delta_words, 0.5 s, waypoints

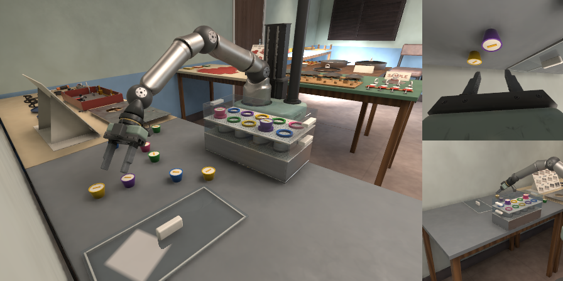R -278 321 521, -23 68 -69, 95 0 -32, 55. Base. Camera 405, -2 43 90, 100 4 0

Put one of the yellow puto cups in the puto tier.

R left 57 down 34 near 15 tipaway 1 cw 6 B500500500
